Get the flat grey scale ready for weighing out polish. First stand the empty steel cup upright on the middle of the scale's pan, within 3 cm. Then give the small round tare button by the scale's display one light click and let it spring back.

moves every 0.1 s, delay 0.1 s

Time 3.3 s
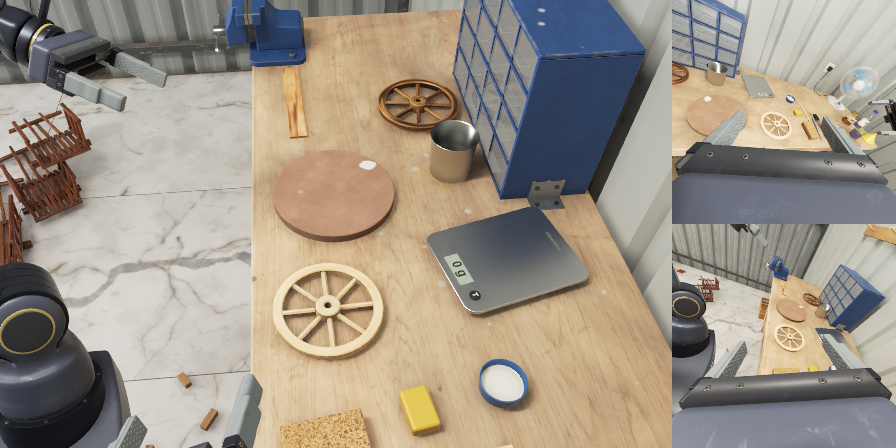C548 R469624308507539592590457511110e389600235 L437618415591529471482464408110e344606365

hold
L504500501
L509501503
L520504508
L532506513
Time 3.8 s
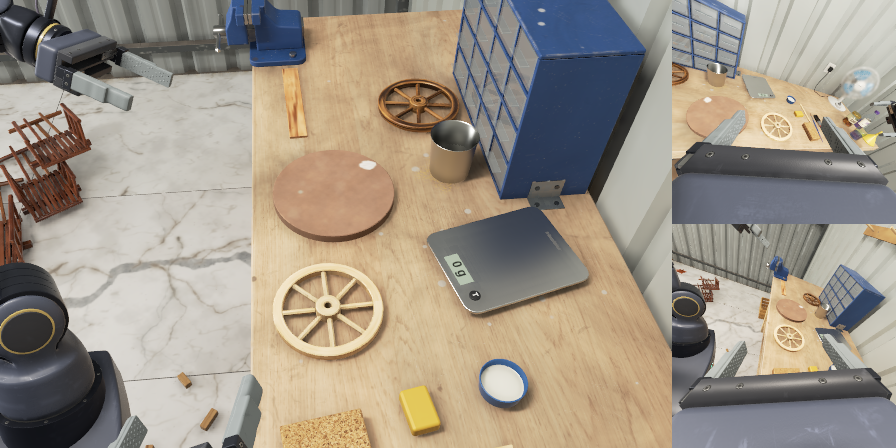C548 R469624308507539592590457511110e389600235 L440619416591529471482464408110e345605367

L540509516501499501500
L545512518502498502500
L546514519503497504500
L546516519504497505500
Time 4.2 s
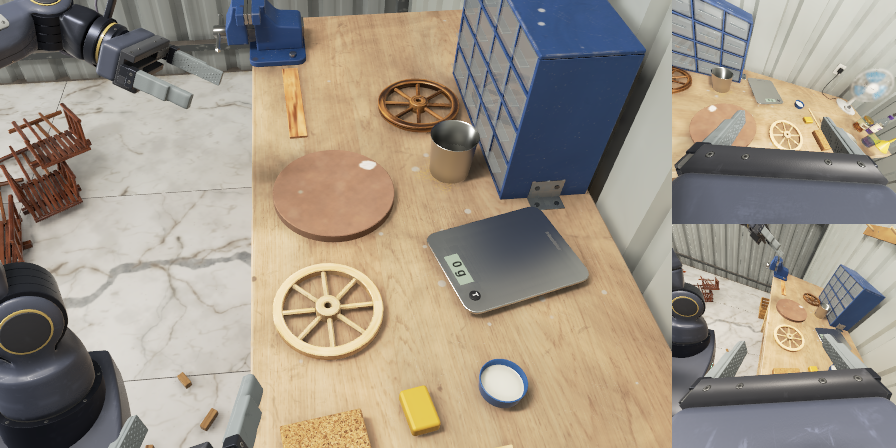C548 R469624309507539592590457511110e389600235 L459624423591532473484466407110e355601377

L546517519505496506500
L545518519506496506500
L545519520506496506500
L544520520506495507500
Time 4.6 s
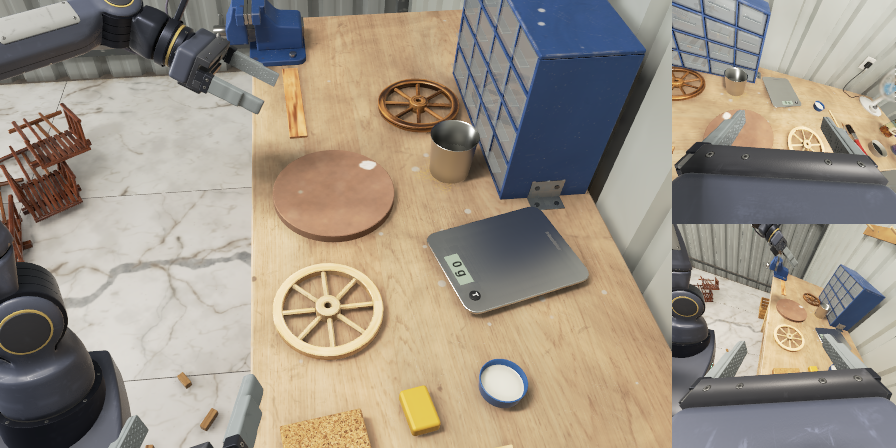C548 R469624309507539592590457511110e389600235 L479631431588542480491472404110e370598388

L544521520507495508500
L542521519507495507500
L543522520506495507500
L542522519506495507500
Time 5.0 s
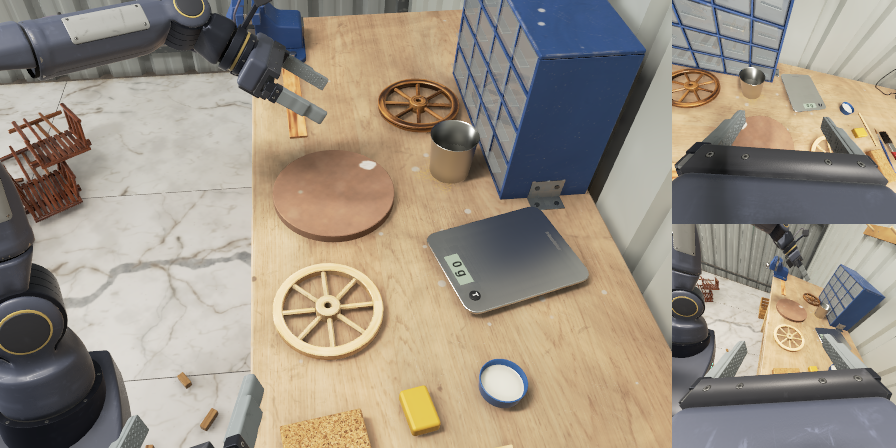C548 R469624309507539592590457511110e389600235 L498641440584553490500480402110e386598398

L542524519507495507500
L541523519507495507500
L541523518506495507500
L540525517505495506500
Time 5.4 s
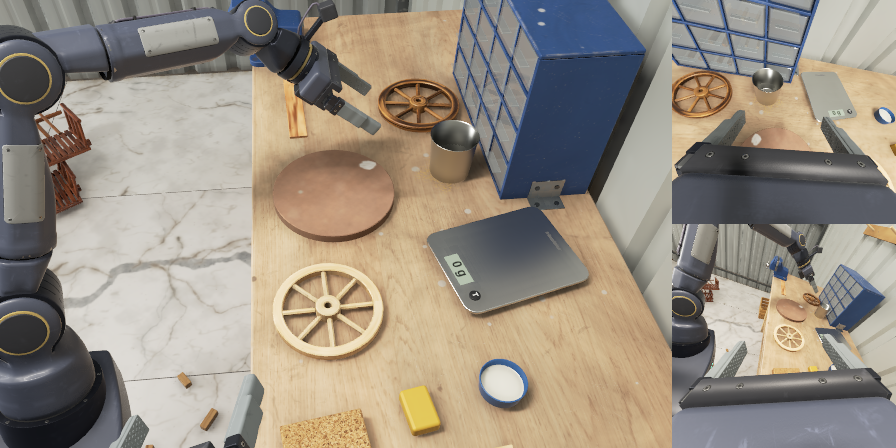C548 R469624309507539592590457511110e389600235 L518652448578563501509490401110e404603405

L539525517505496505500
L537525516505497505500
L533523513504497504500
L526519509
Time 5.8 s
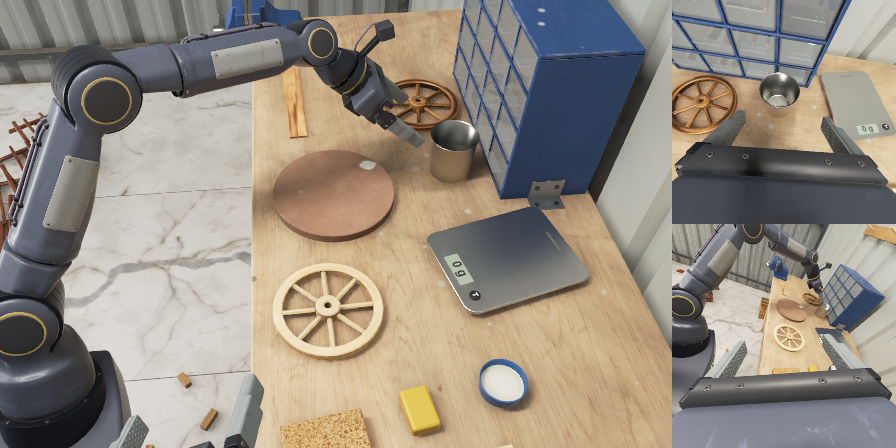C548 R469624309507539592590457511110e389600235 L535663455572569509514498401110e424612408

L517514506501499500500
L510509504501499500500
L505504501
hold
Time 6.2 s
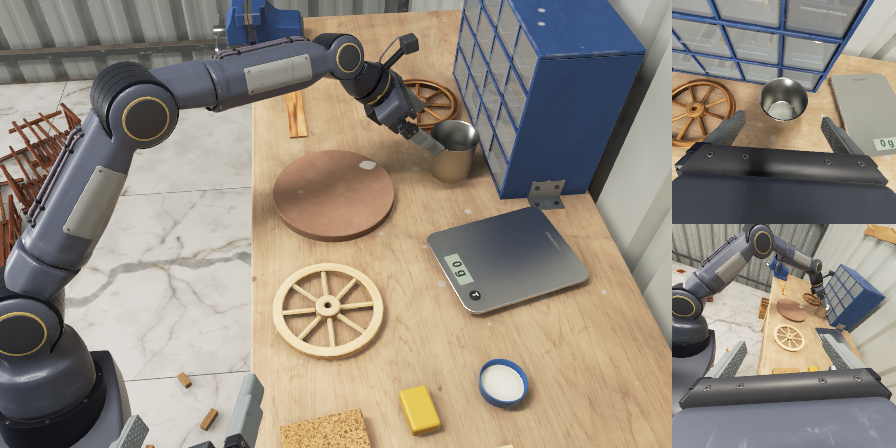C548 R469624309507539592590457511110e389601235 L542669457571570511516500401110e434619409

hold
L499498500
hold
L500500500
L502503501
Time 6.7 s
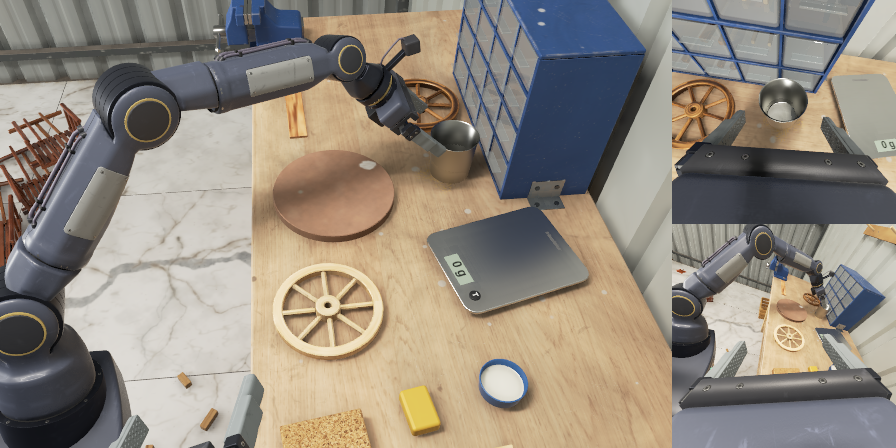C548 R469624309507539592590457511110e389600235 L543669457571570511516500401110e435620409

L507507502
L515513503
L520520504
L523523504
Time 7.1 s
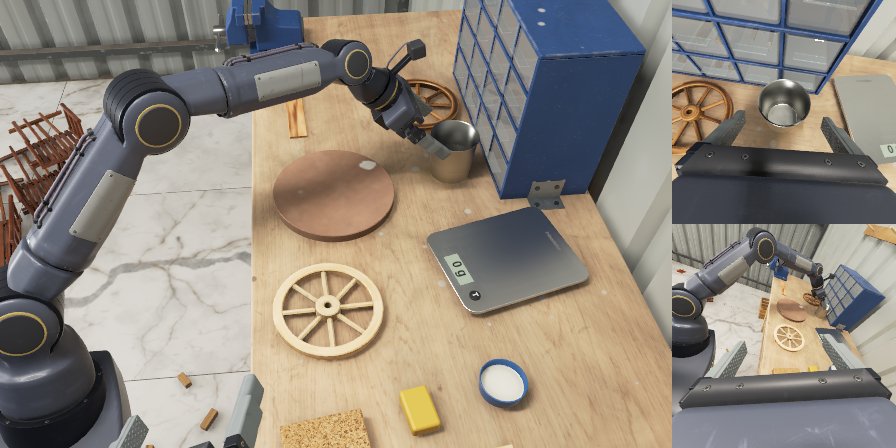C548 R469624309507539592590457511110e389600235 L546673458571570511516500401110e439624410

L522521504
L518518503
L513513502501500499463
L509508501
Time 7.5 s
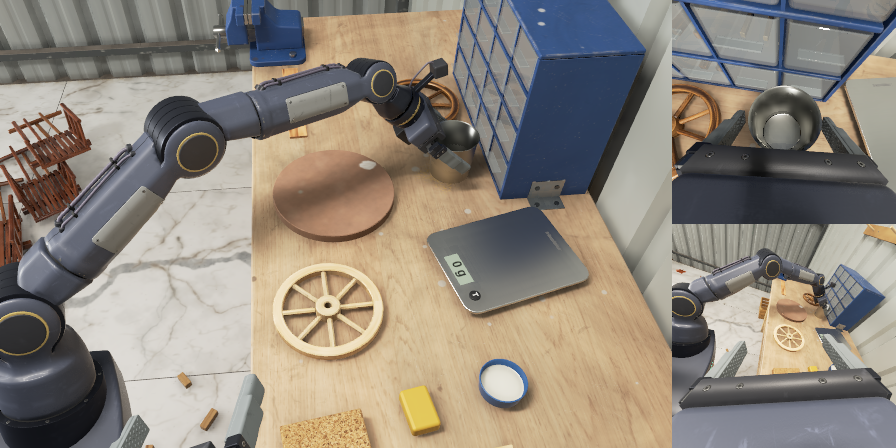C548 R469624309507539592590458511110e389601235 L556683460571570511516500401110e448636412

L505504500500500500500
L501501500
hold
L499499500
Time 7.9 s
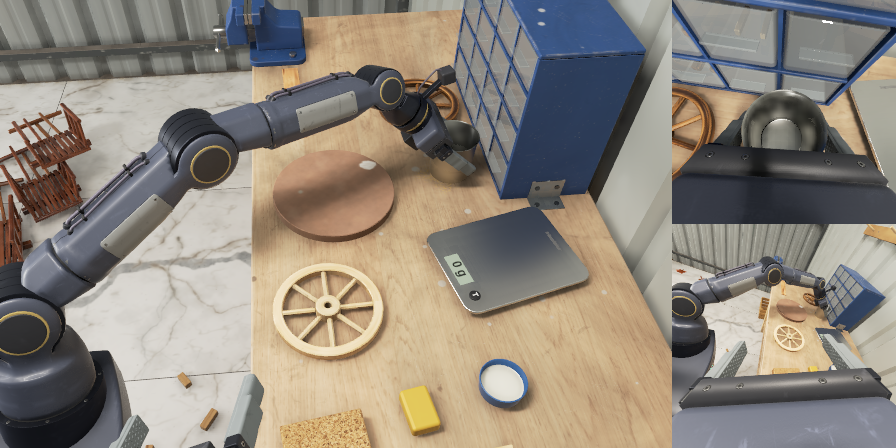C548 R469624309507539592590457511110e389601235 L559686460571570511516500401085e451641412

hold
hold
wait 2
L499498499
L498498499
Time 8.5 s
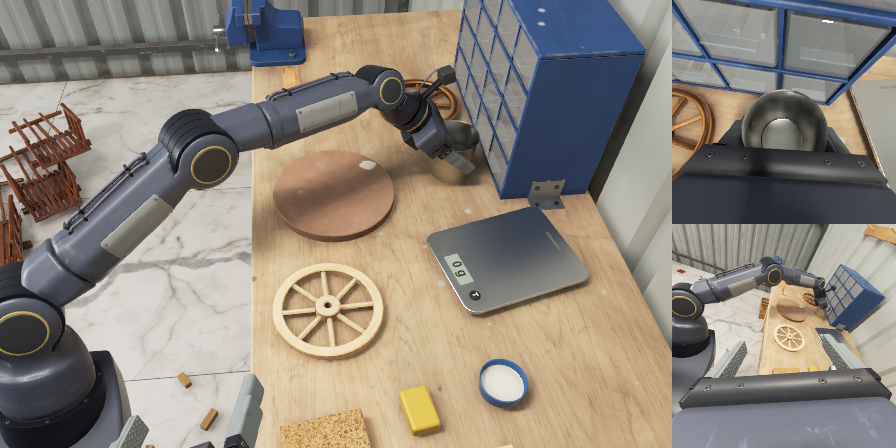C548 R469624309507539592590457511110e389601235 L559686460571570511516500401084e451641412

hold
hold
hold
L499492499
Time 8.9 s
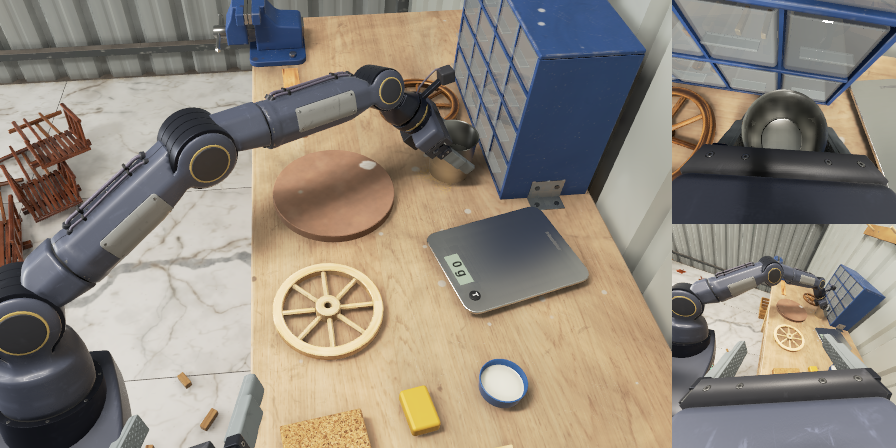C548 R469624309507539592590458511110e389601235 L559685460571570511516500401084e451640412

L499484497
L498474487500501500500
L498469475500502500500
L499473461500503500500
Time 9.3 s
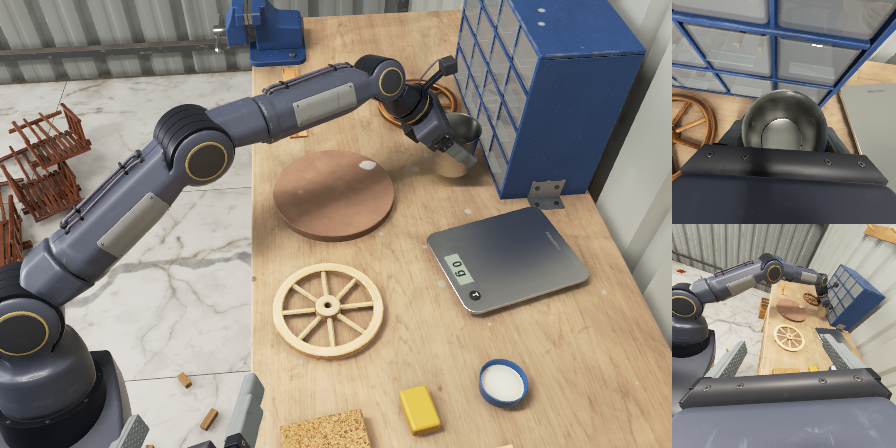C548 R469624309507539592590458511110e389601235 L559678457571569511515500401084e450638411

L501485452500504500500
L506494448500505500500
L511497447500505500500
L516498450500505500500
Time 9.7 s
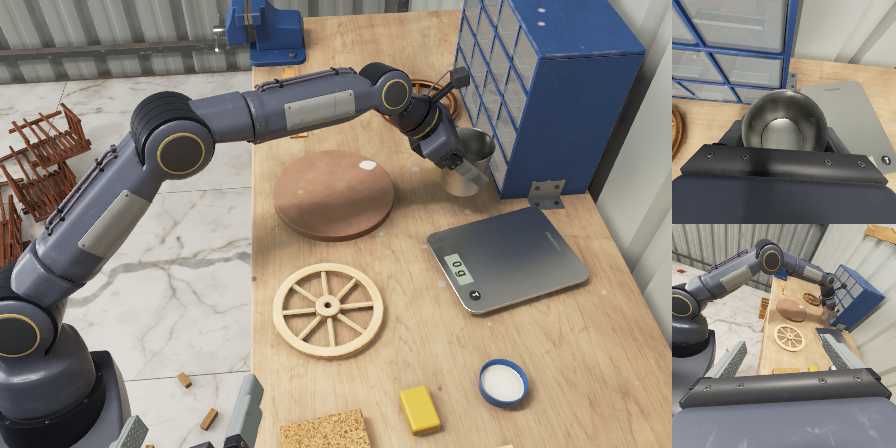C548 R469624309507539592590457511110e389601235 L561672436572569506508500400084e447626402

L520499451500505500500
L524501455500505500500
L526502460500504500500
L524506468
